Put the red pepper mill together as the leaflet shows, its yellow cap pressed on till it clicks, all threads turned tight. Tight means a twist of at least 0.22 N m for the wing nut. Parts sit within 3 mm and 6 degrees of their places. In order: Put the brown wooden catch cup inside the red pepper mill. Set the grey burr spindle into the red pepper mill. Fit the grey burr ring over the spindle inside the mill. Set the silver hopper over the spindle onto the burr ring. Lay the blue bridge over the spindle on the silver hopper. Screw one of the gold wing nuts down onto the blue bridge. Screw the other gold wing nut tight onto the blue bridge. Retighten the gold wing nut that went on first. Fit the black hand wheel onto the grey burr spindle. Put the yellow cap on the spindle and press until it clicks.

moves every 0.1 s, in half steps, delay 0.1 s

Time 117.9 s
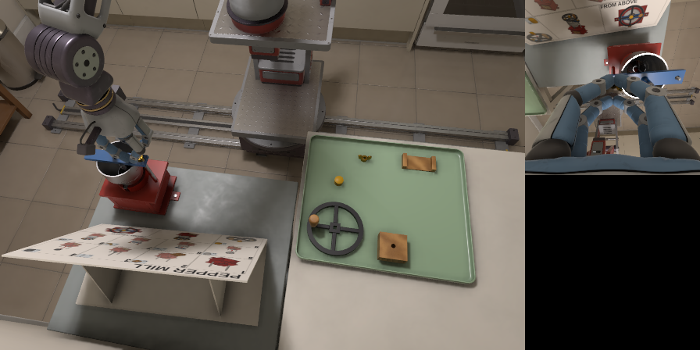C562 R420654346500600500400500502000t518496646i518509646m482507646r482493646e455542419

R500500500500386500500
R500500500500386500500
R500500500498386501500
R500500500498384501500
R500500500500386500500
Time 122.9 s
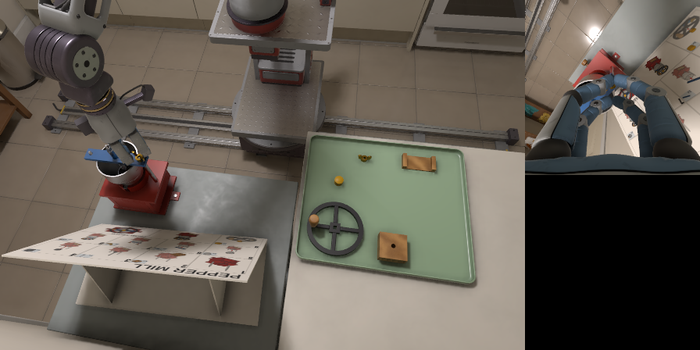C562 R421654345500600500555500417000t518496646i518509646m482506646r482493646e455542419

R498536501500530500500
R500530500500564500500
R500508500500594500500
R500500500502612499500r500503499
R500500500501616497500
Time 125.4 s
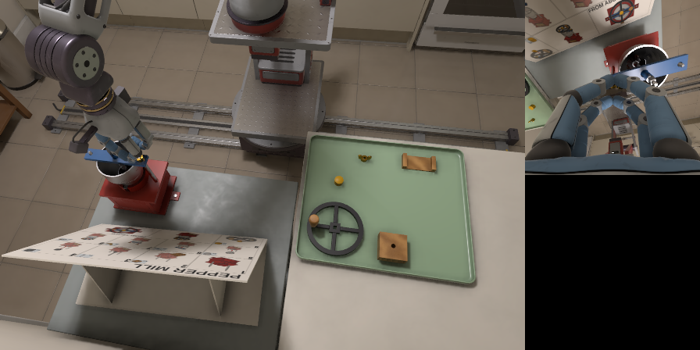C562 R421654346500600499405500532000t518496646i518509646m482506646r482493646e455542419

R500500500501386502500
R500500500498386501500
R500500500498384501500
R500500500500384500500
R500500500500386500500
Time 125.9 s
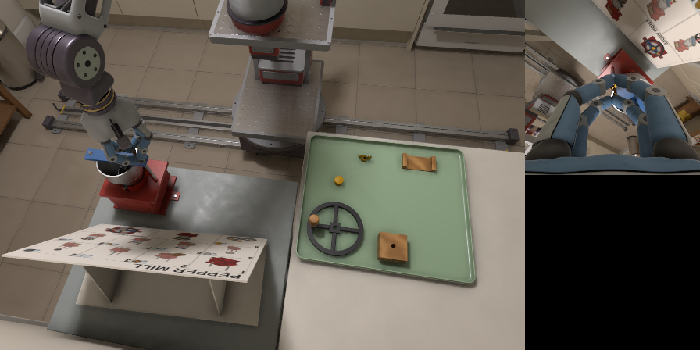C562 R421654346500600500432500427000t518496646i518509646m482506646r482493646e455542419

R500500500500386500500
R500498500498386501500
R500500500499386503500
R498500501499386503500
R500504500500394500500
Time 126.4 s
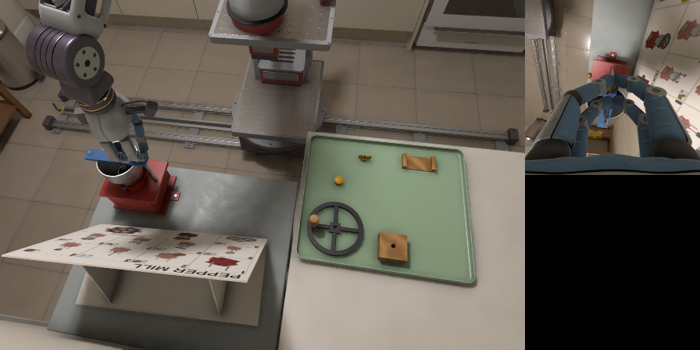C562 R421654346499600500527500404000t518496646i518509646m482506646r482493646e455542419

R500520500
R500534500500500500500
R500526500500556500500
R500508500500592500500
R500500500502608499500
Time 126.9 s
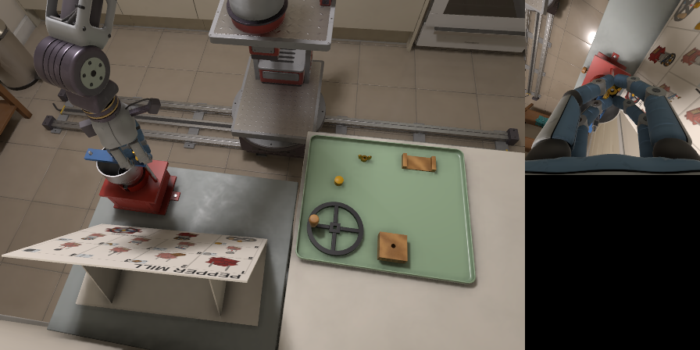C562 R420659346500600500518500402000t518496646i518509646m482506646r482493646e454544417

R500500500502610499500
R500500500500612500500m500497498
R500500500500612500500
R500500500499610498500
R500500500499610498500
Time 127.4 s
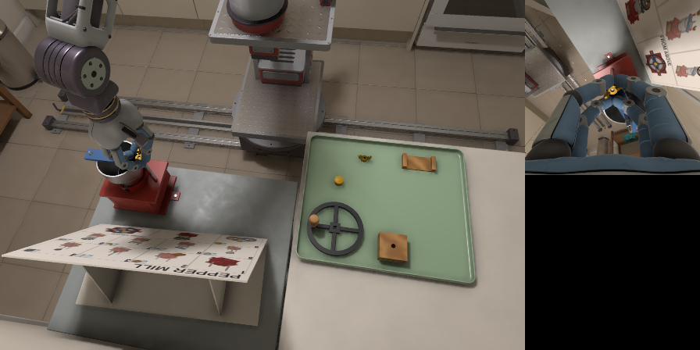C562 R420659345500600500427500432000t518496646i518509646m482507646r482494646e454544417

R501500502500612500500
R500500500502612499500
R500500500501612497500
R500500500499610498500
R500500500500610500500
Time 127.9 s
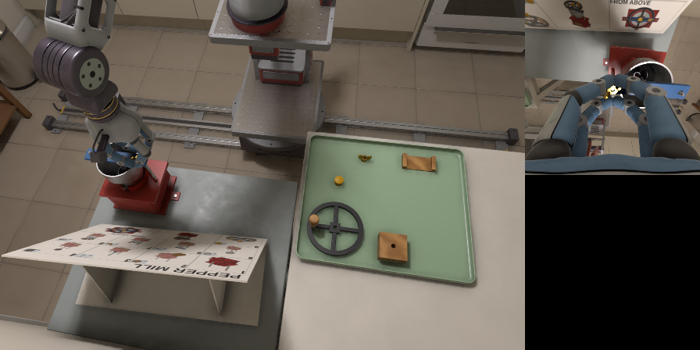C562 R420659346500600500403500525000t518496646i518509646m482507646r482494646e454544417

R500500500502612499500
R500500500502612499500
R500500500500610500500
R502500499500610500500
R501500502500604500500
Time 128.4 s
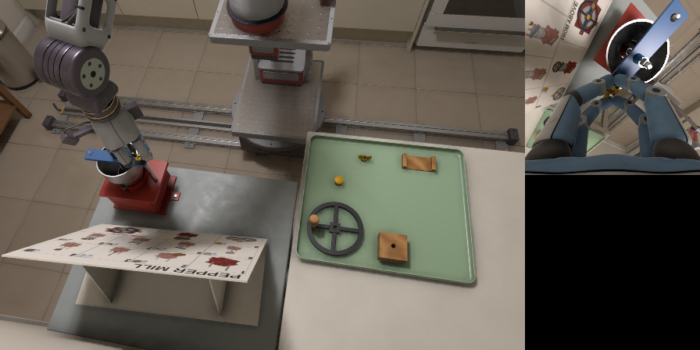C562 R420659345500600500468500595000t518496646i518509646m482507646r482494646e454544417

R500500500500568500500
hold
hold
hold
R500500500500488500500
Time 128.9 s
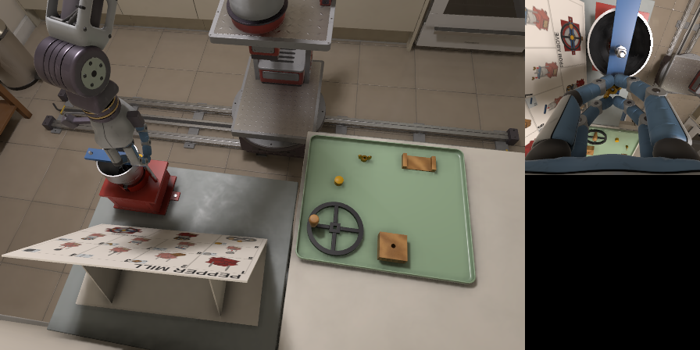C562 R420659345500600500498500600000t518496646i518509646m482507646r482494646e454544417

R500496500500476500500
R501474502500472500500
R503450501500472500500m500497499
R508446502500472500500t500498500i500500499m500501499r500499499
R516462502500468500500t500491501i500505501m500508501r500492501
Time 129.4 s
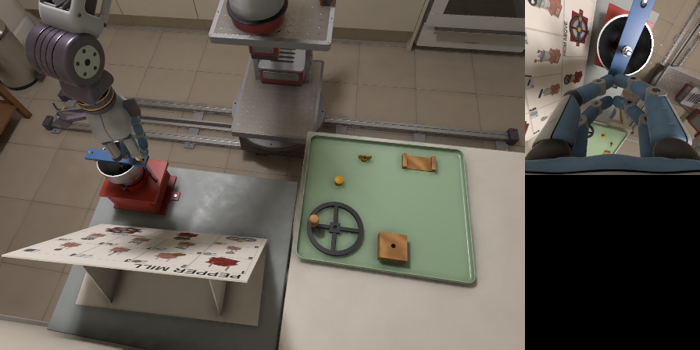C562 R421651346500600500475500597000t518496646i518509646m482507646r482493646e456541421

R522484504500464500500t500487501i500508501m500512501r500487501
R527502504500462500500t500488501i500508501m500511501
R529512504500462500500r500493500
R531510506500460500500
R531510506500460500500m500501500
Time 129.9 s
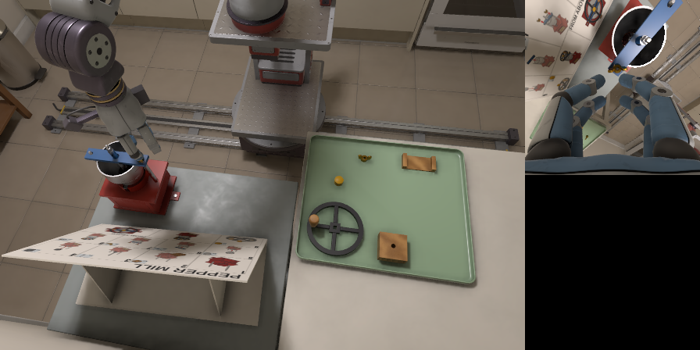C562 R428651347500600500443500582020t518482647i518518646m482519646r482481646e459539422

R529510504500460500500
R529512504500460500500r500501500
R531512506500460500500m500499500
R531512506500460500500
R531510506500462500500
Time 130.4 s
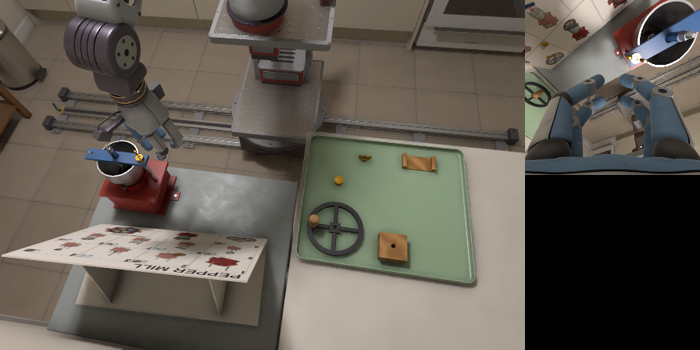C562 R436654348500600500418500557020t518482647i518518647m482519646r482482646e463538423

R529510504500462500500
R529510504500460500500
R529512504500460500500
R531512506500460500500
R531510506500460500500
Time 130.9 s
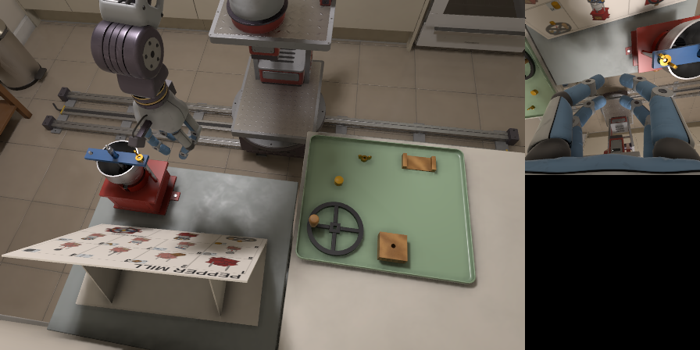C562 R443656349500600500404500527020t518482647i518518647m482518646r482482646e465538423

R531510506500462500500
R529510504500462500500
R531512506500460500500
R528512505500460500500
R529510504500460500500
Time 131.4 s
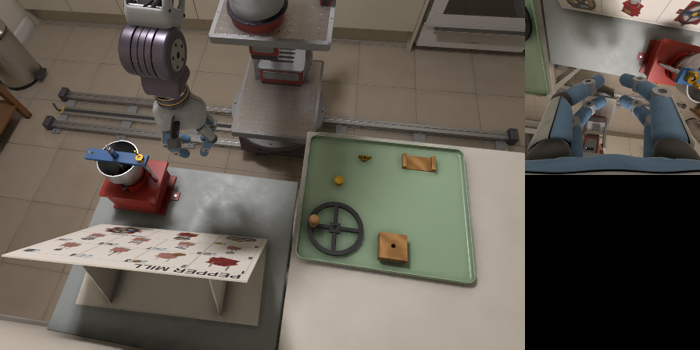C562 R452659351500600500401500488020t518482647i518518647m482518646r482482646e469537423

R531512506500460500500
R531512506500462500500
R529510504500462500500
R529510504500460500500
R531512506500460500500
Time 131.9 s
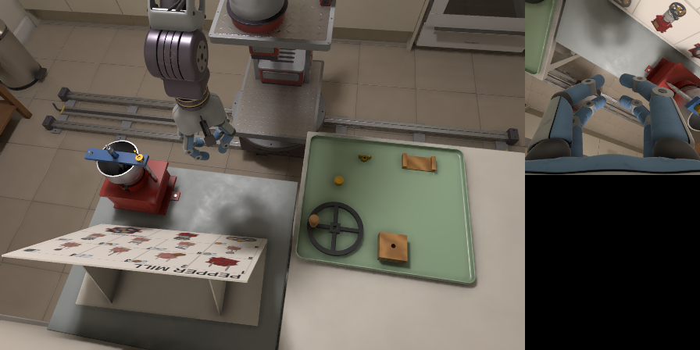C562 R459662352499600500412499453020t518482647i518518647m482518646r482482646e472537423

R531512506500460500500
R531510506500460500500
R529510504500460500500
R529512504500462500500
R529512504500462500500
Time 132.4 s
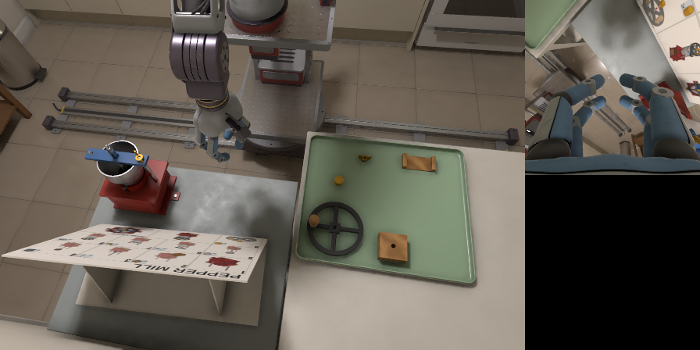C562 R467665353499600500432499427020t518482647i518518647m482518646r482482646e475537422

R531510506500460500500
R531510506500460500500
R531510506500460500500
R531512506500460500500
R529512504500460500500
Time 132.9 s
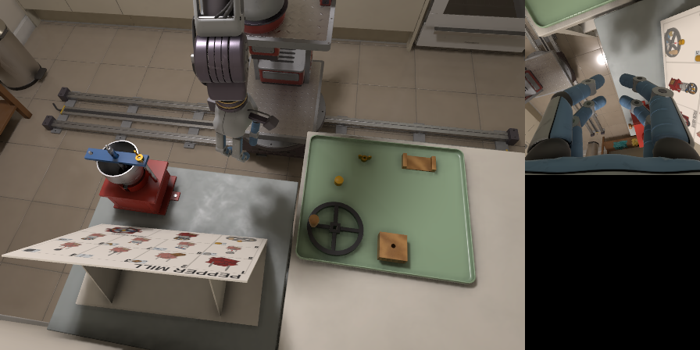C562 R475668355499600500465500406020t518482647i518518647m482518646r482482646e479537421

R529512504500462500500
R531510506502462499500
R531510506502460499500
R529510504499460498500
R529512504499460498500
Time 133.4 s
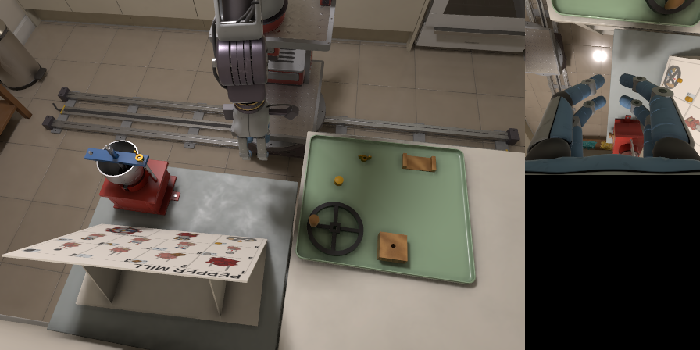C562 R483671356500600500501500400020t518482647i518518647m482518646r482482646e482538420

R531510506500460500500
R531512506500462500500
R531510506500462500500
R529512504500460500500
R529510504500460500500
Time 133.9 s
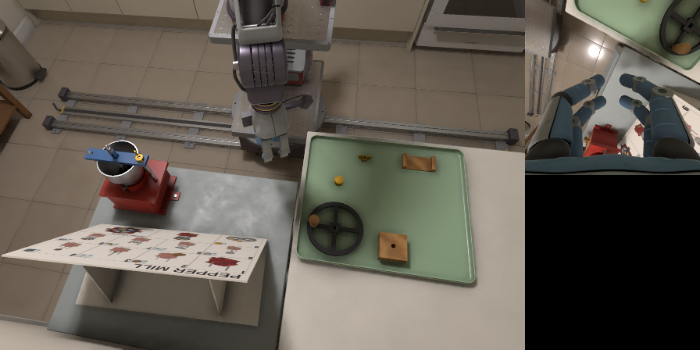C562 R491674358500600500536500407020t518482647i518518647m482518646r482482646e486539419

R531512506500460500500
R529512507500460500500
R529510507500460500500
R529510504500462500500
R531510503500462500500
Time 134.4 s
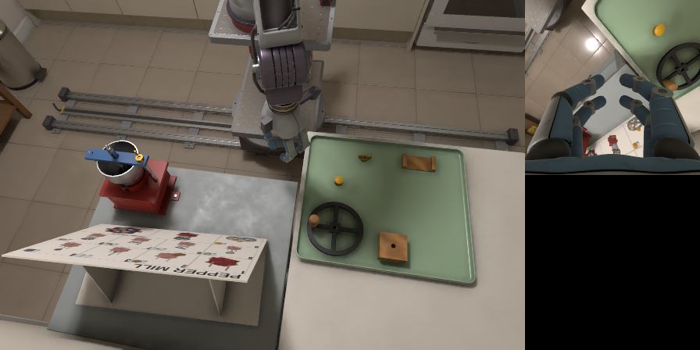C562 R499677359500600500567500426020t518482647i518518647m482518646r482482646e490540418

R529512504500460500500
R531510506500460500500
R531512506500460500500
R528510505499464498500
R517506503499476498500
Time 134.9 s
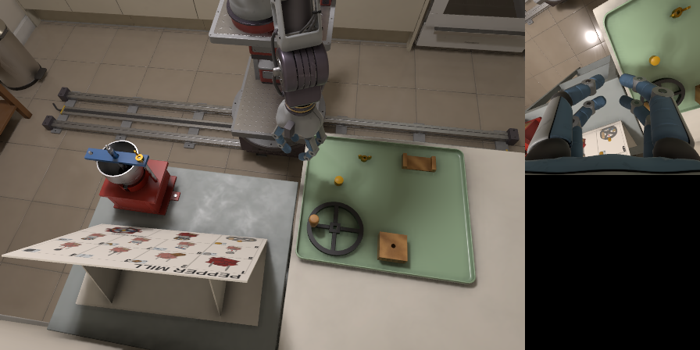C562 R507680360500600500589500454020t518482647i518518647m482518646r482482646e494541416

hold
hold
R513504501500486500500
R525510505500468500500
R532512505500460500500
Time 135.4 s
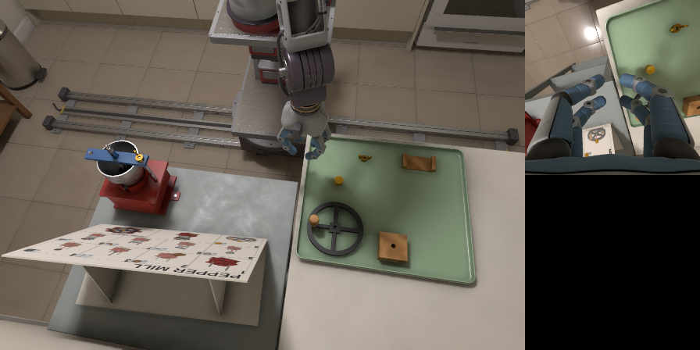C562 R510681361500600500595500468020t518482647i518518647m482518646r482482646e496542416

R531510506500460500500
R529510504500460500500
R531512506500460500500
R531512506500460500500
R531510506500460500500
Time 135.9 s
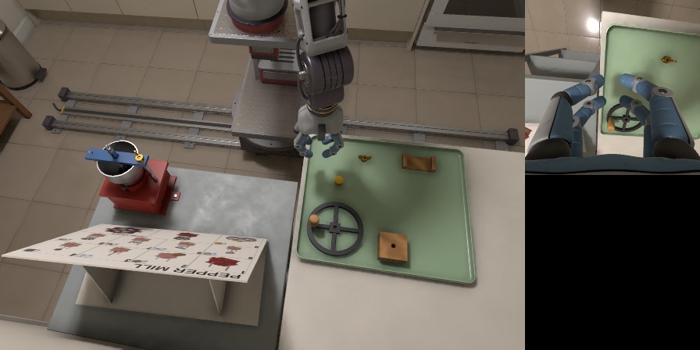C562 R517683362500600500600500500020t518482647i518518647m482518646r482482646e500543415

R528510505500462500500
R529512504500462500500
R531512506500460500500
R531512506500460500500
R531510506500460500500
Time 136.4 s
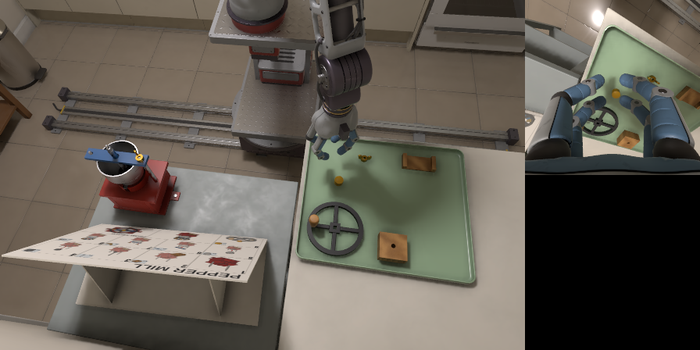C562 R526687364500600500592500539020t518482647i518518647m482518646r482482646e506546414

R529510504500460500500
R529510504500460500500
R529512504500462500500
R531512506500462500500
R531510506499460498500
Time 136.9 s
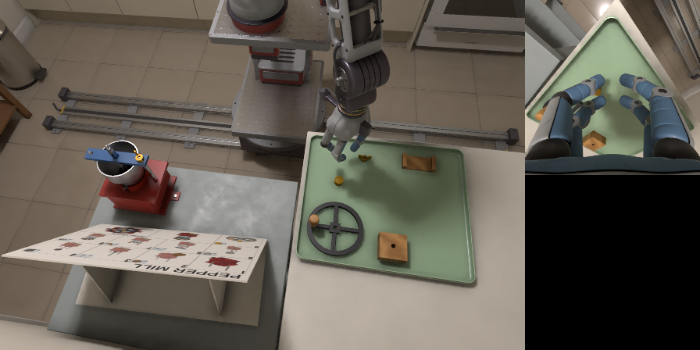C562 R534689365500600500573500569020t518482647i518518647m482518646r482482646e511548413

R531510506499460498500
R531510506500460500500
R529512504500460500500
R529510504500460500500
R531510506500462500500
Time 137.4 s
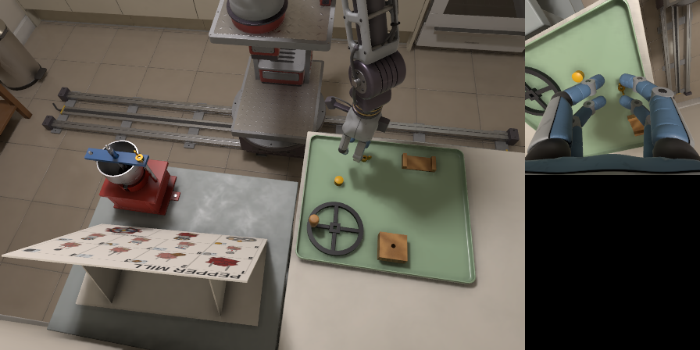C562 R542692366500600500543500590020t518482647i518518647m482518646r482482646e516550412

R529510507500462500500
R528510505500464500500
R521508503499470498500
R513506501499482498500
R504502502500494500500
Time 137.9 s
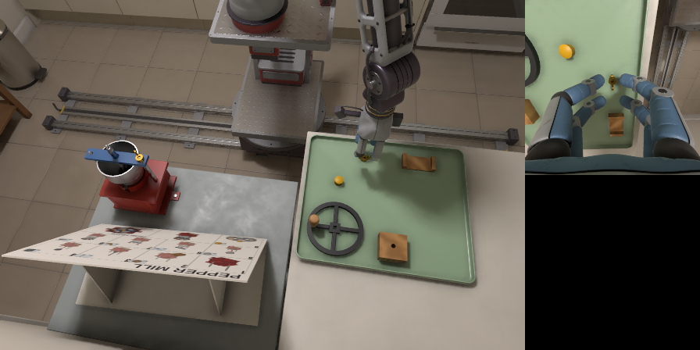C562 R548694367500600500516500599020t518482647i518518647m482518646r482482646e520552412

hold
R500500500
hold
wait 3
R502516499
R505532497500498500500
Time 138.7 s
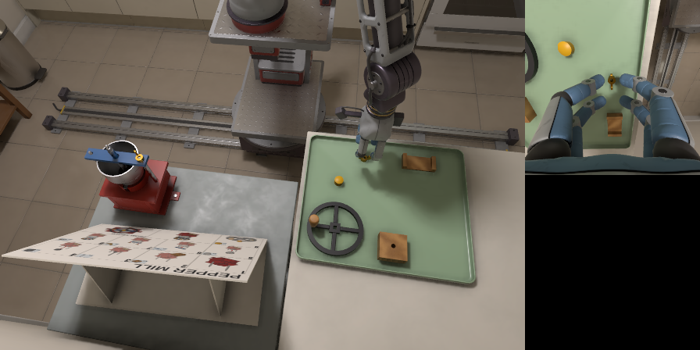C562 R548695367500600500516500599020t518482647i518518647m482518646r482482646e521553411

R503542498
R503538501
R500532500
R500524500
hold
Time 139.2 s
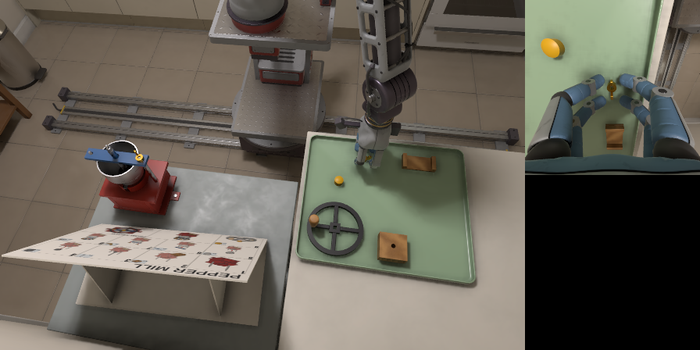C562 R549704367500600500515500599020t518482647i518518647m482518646r482482646e523558407

hold
hold
Rt500504500i500497500m500497500r500503500
R500500500t500506500i500495500m500496500r500504500
Rm500496500r500504500
Rt500506500i500495500m500495500r500504500
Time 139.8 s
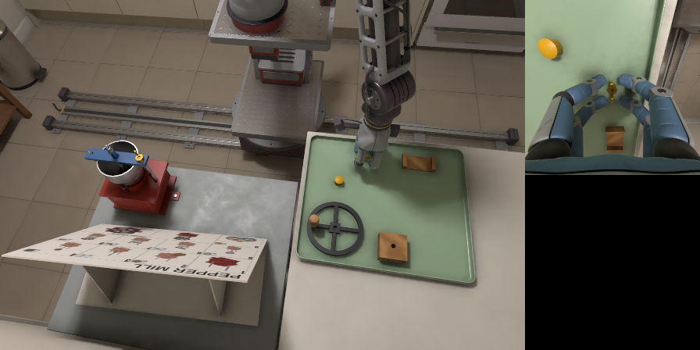C562 R549705367500600500515500599013t518486647i518515647m482516646r482484646e524559407

Rt500506500i500495500m500496500r500504500
Rt500506500i500495500m500495500r500504500
Rt500506500i500495500m500495500r500505500
Ri500495500m500495500r500505500
Rt500500499i500500499m500495500r500505500
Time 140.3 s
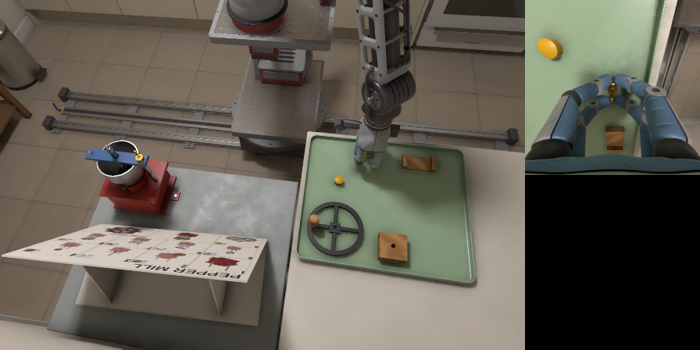C562 R549705367500600500515500599001t518493647i518510647m482509647r482490647e524559407

Ri500500499m500495500r500502500
Rt500506497i500493497m500496498r500504498
Rt500509497i500490496m500494496r500507496
Rt500508498i500490497
Rt500506498
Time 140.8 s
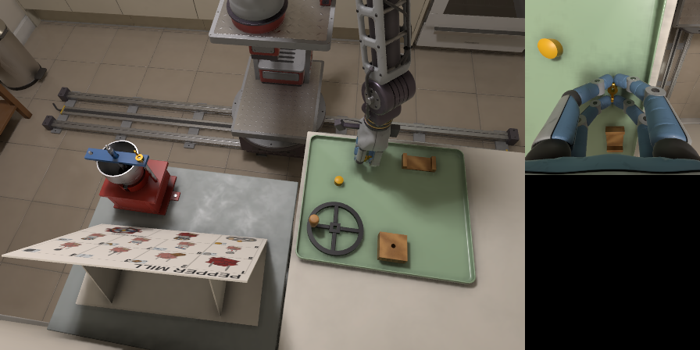C562 R549705367500600500515500599000t518495647i518509647m482507646r482492646e524559407

hold
Rm500494498r500506498
hold
R500496500
R500490500
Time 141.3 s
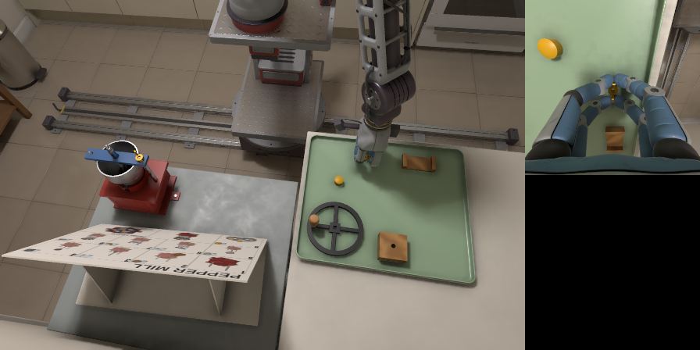C562 R549705367500600500515500599000t518495647i518510647m482507646r482492646e524559407

R494478499
R486462497500502500500
R463454496500506500500
R432456493500510500500
R407460488500512500500
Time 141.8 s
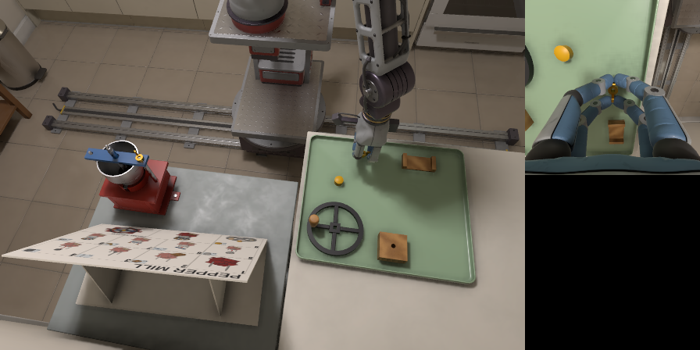C562 R545698367500600500517500599000t518495647i518509647m482507646r482492646e520554410

R399460487500514500500
R397458488500514500500
R397458488501514502500
R398460489499514503500
R399460487499514503500
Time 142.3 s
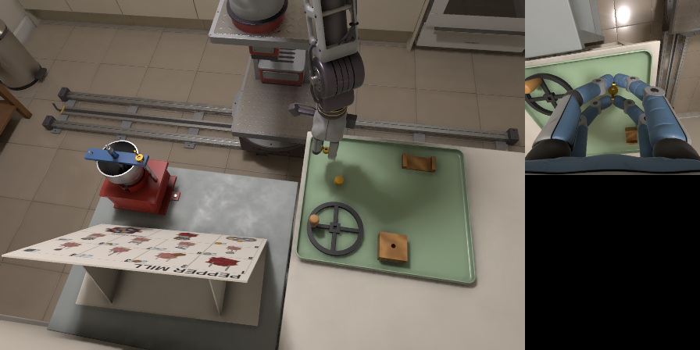C562 R517686363500600500530500595000t518495647i518509647m482507646r482492646e499544414

R400460488500512500500i500490496
R399460487500514500500r500507497
R397458488501514502500r500506497
R397458488501514502500r500507497
R399460487501512502500
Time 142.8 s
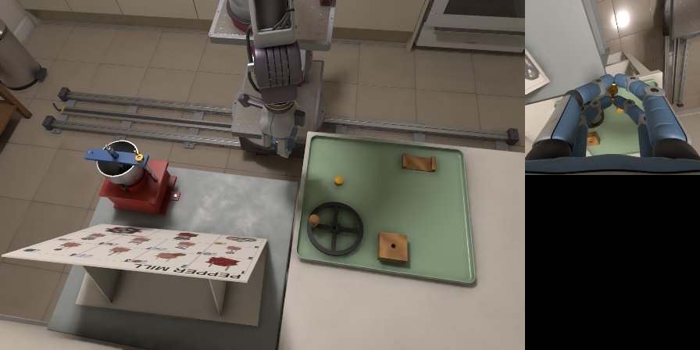C562 R490675360500600500542500591000t518495647i518509647m482507646r482492646e484538420

R400460488498514501500t500506497i500488495m500492497
R399460487498514501500t500505498i500490496m500494498r500506498
R398458489501514502500
R399460487501514502500m500494497r500507497
R399458487500514500500r500506497
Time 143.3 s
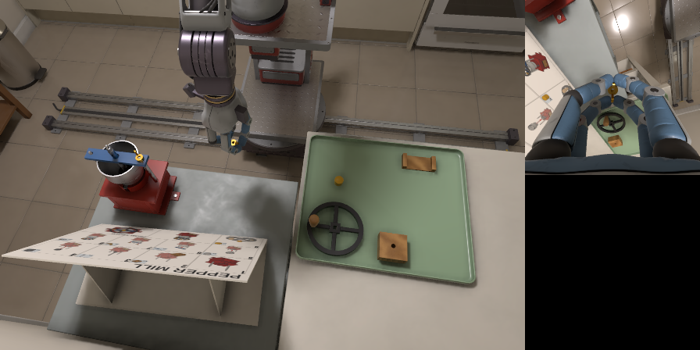C562 R464665357500600500553500585000t518495647i518509647m482507646r482492646e473536425

R399460487500514500500
R399460487501512502500
R400460488499512503500m500495498
R399460487499514503500
R397458488500514500500
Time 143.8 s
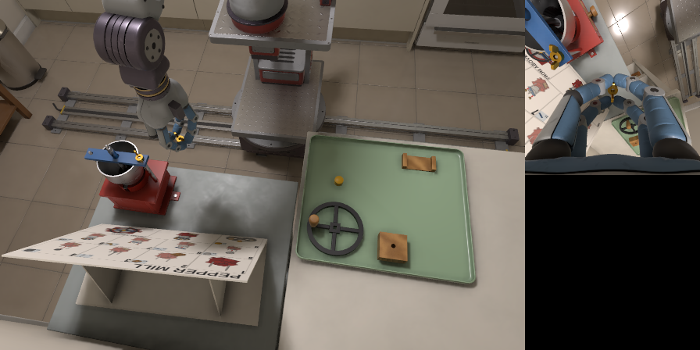C562 R437654353500600500563500578000t518495647i518509647m482507646r482492646e463536426

R399460487500514500500
R398462489500514500500
R397468488501514502500
R396484486501514502500
R399504487500514500500
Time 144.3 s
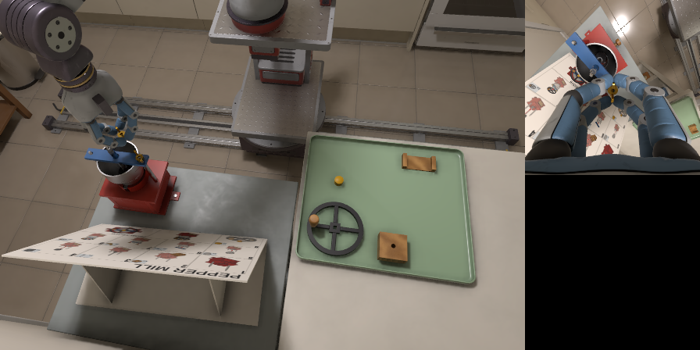C562 R410644350500600501572500569000t518495647i518509647m482507646r482492646e451541423

R416522490500512500500
R444530492
R473526496499502503500
R490514500
hold
